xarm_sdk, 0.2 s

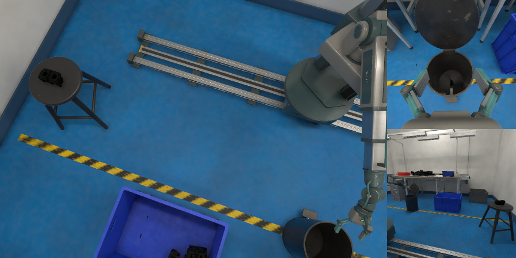R 568 623 525, 65 48 -59, 60 -80 0, 96. Base. Camera 1042 115 1807, -14 -22 -97, -82 57 -1
arm.set_servo_cartesian([567.8, 622.8, 525.3, 179.9, -53.9, 36.9])
arm.set_gripper_position(849)
base.move(0.0, 0.0, 0.0)

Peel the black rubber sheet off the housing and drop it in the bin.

finish()
